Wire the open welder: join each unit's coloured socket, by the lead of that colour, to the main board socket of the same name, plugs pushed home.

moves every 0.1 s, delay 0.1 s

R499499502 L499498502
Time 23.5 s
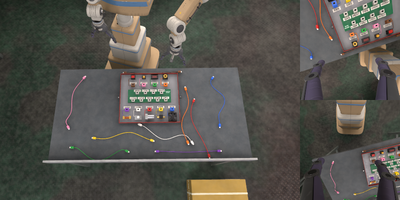C570 R433785454500600500596500471126t500426646i500574647e392699491 L539799422500600500404500529126t500575646i500426647e565703465

R499501502e501507497 L499501502
R499508502e499519493 L499507502e492501499
R499516502e498531491 L500516501e489505499
R499523501e498537490 L500522501e489511498
R499525501e499537491 L499524502e491515497
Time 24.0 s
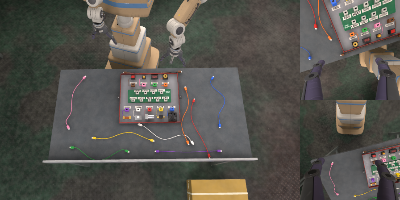C570 R433792454500600500596500471126t500426646i500574647e391710488 L539806423500600500404500529126t500575646i500426647e561705464

R499521502e500532493 L499520501e493516498
R499519503e500530495 L500518502e495516498
R499519502e501529496 L500518502e494516498
R499518502e502525497 L499517501e494516498
R499516502e502521499 L499516501e494515499
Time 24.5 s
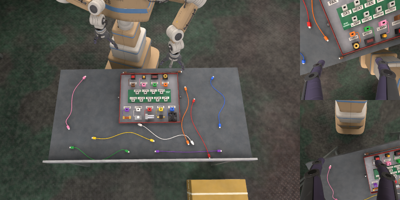C570 R432803454500600500596500471126t500426646i500574647e390726485 L539817422500600500404500529126t500575646i500426647e559714464

R500510502e503515501 L499510502e494511501
Le495505501
hold
hold
hold
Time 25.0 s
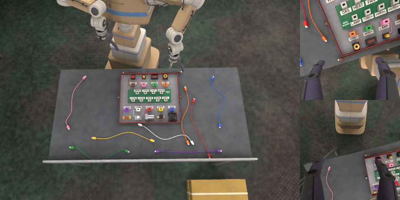C570 R433806454500600500596500471126t500426646i500574647e390729485 L538820423500600500404500529126t500575646i500426647e557716465

R499500501
R497499501500498500500t500509500i500491500 L500498501t500491500i500510500
R491498501499494501500t500512500i500488500e497494503 L500497503499500501500t500488500i500512500
R485497501498489502500t500511500i500489500e494487506 L501496505498499502500t500489500i500511500e512505505
R479497500498485503500t500508499i500490499e492482509 L501495506498499503500t500492500i500511500e517507507
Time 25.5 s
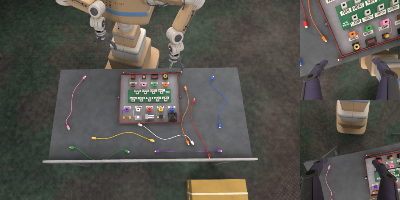C570 R429806454498600499598502480109t500437646i500563647e388727487 L539820423498600499404499528110t500563646i500437647e560716467

R476496500498483504500t500506500i500489500e492480511 L501494507498499503500t500493500i500511500e516506508
R475496500498481504500t500506500i500489500e492481512 L502495506498500503500t500494500i500511500
R474496499498481504500t500506500i500488500e491485510 L502495506498500503500t500494500i500511500
R474496500498481504500t500507500i500489500e489489508 L501495507498499504500t500494500i500511500
R474495500498481504500t500507500i500489500 L501494507497499504500t500493500i500511500
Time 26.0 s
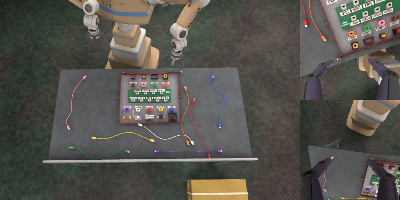C570 R418804453493600494599508510087t500445646i500548647e383719491 L540818425493600495404494528087t500555646i500451647e566718471

R475495500498482504500t500508500i500488500 L501495507497499503500t500492500i500511500
R474495499498482505500t500508500i500488500 L501495506498499503500t500492500i500512500
R474495500499482505500t500508500i500488500 L501495506498499503500t500492500i500512500
R473495500499481505500t500508500i500488500 L502495506498499503500t500492500i500512500
R473495500498481505500t500508500i500488500 L502495507498499503500t500492500i500513500
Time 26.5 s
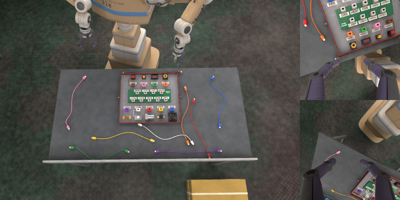C570 R402802452488598488587517546055t500458646i500530647e374713497 L541815428486599490404489526056t500542646i500469647e574721479

R473494500498481505500t500512500i500494500 L501496507497500504500t500489500i500506500
R473493501498482506500t500512500i500495500 L501496506497500504500t500488500i500506500
R473493501498482506500t500512500 L501496506498499503500t500487500
R473493501499482506500t500502499i500495499e489492512 L501495506498499503500t500498499i500506499
R472493501499482507500t500508497i500485495 L500496506498499503500t500491497i500516495
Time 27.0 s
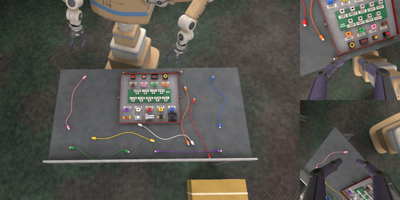C570 R388799451483596479565526572032t500474646i500522647e365709503 L541814431479597486405484526031t500526646i500479647e580724487

R473493501498482507500t500502499i500498499 L501496506498499503500t500497499i500503499
R472493502498482507500t500509498i500491497 L501496506498499503500t500490498i500508497
R473493502498483507500t500499502i500508503 L501496507497500503500t500499501i500491502
R473493502498483507500t500500501i500501501 L501497507497500503500
R474493502498482507500i500507502e478504512 L501497506498499503500i500492502
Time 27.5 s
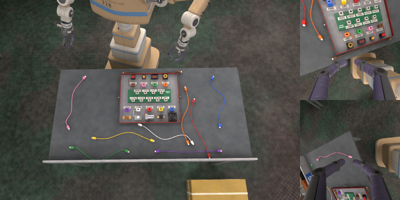C570 R373796451480593470534535587023t500477646i500517646e357707511 L542813433474595481406479526022t500521645i500482646e585727494

R474493502498482507500i500504501e477506512 L500497506498499504500
R474494502498483507500e477507513 L500497506498499504500
R474493502498483508500e476509514 L500497506498499503500
R475493503498483508500 L501498506498499503500
R474493503497483508500 L500497506497500503500
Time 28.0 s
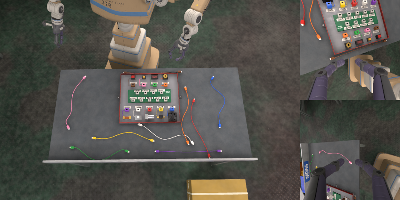C570 R360793451479589460499541591027t500477646i500521647e343711519 L542812436468592477407474524026t500521646i500479646e586728500

R475493503497482508500e475513517 L500497506497500503500
R476493503497483508500e475516517 L500498506498499504500
R475494502497483508500 L500498506498499504500
R476494502497483508500 L501498506498499503500
R475493503497482508500e479518523 L501498506497499503500
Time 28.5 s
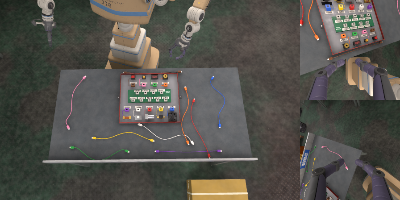C570 R347790451482584449465543583027t500477646i500521647e331718530 L542811438462588472408469525026t500521646i500479646e587728507

R476493504498484508500e479522520 L500498505497499503500
R481495503498487507500e484520515 L499498504498500503500
R487497501498491505500 L500499503
R494498501
hold
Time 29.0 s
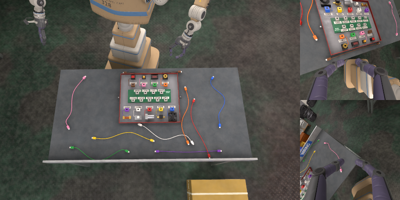C570 R338788451485581443444541572027t500477646i500521647e324726538 L542811439459586470409466525026t500521646i500479646e588728511

R500498501500500500500
hold
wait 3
R500498502 L500498503
R500498503
hold
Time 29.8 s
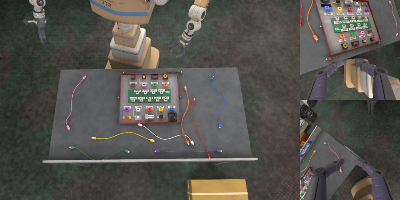C570 R338787452485581443444541572027t500477646i500521647e324726538 L542811440459586470409466525026t500521646i500479646e587728511

L500498501
hold
R500499501
B499503500
B498510499
B497520498
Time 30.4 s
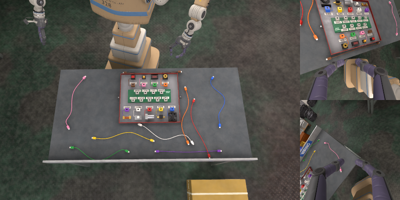C570 R339788452485581443444541573027t500477646i500521647e325726538 L543811440459586470409466525026t500521646i500479646e589728511

B496529498
B495536497
B494543497
B492549496
B491555496
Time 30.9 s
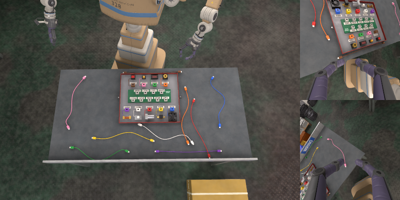C570 R356787450484581443445541573027t500477646i500521647e340726537 L560811436459586470410466526026t500521646i500479646e603728507

B491557496
B491561495
B491562495
B491563495
B491561495
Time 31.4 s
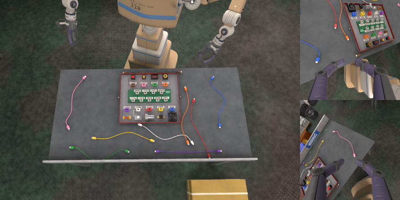C570 R390787447483581444446541574027t500477646i500521647e378726534 L594811429458586471410466528026t500521646i500479646e641728499

B491559495
B492553496
B492549497
B493541497
B494536497
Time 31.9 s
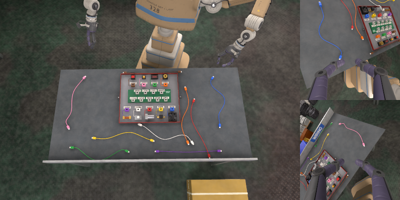C570 R417787444482581444448540575027t500477646i500521647e406726531 L620811423458586472411466529026t500521646i500479646e668728492

B496527498
B497518499
B499509499
hold
hold
